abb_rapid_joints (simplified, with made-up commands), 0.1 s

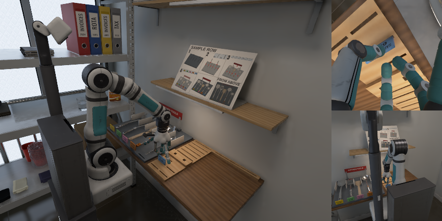R joints 6 -4 135 1 49 -7, 403 -36 70, 0 1 -100, 100 1 0, 19, tips 0 -18 146, 111 -36 131, 10 14 147, -10 14 147, -113 -37 129. Torso joints 609. Base. Camera -200 -707 748, 62 67 -41, 75 -66 6
MoveAbsJ [6.4,-4.0,134.8,0.6,49.4,-7.1], v10, fine, tool0;
g_MoveTo 18.5;
Set_thumb [0.0,-17.5,146.4];
Set_index [110.8,-35.6,131.2];
Set_middle [10.2,13.8,147.0];
Set_ring [-10.2,13.7,146.6];
Set_little [-112.6,-36.5,129.5];
Set_torso [608.6];
Set_base [0.0,0.0,0.0];

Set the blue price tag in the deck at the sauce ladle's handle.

MoveAbsJ [8.6,-3.2,134.7,-0.1,48.7,-8.4], v150, fine, tool0;
g_MoveTo 19.0;
Set_thumb [0.0,-17.4,146.3];
Set_index [114.1,-36.6,127.8];
Set_middle [10.6,13.7,147.1];
Set_ring [-10.9,13.9,146.7];
Set_little [-112.0,-36.3,130.0];
Set_base [0.1,-0.1,0.0];
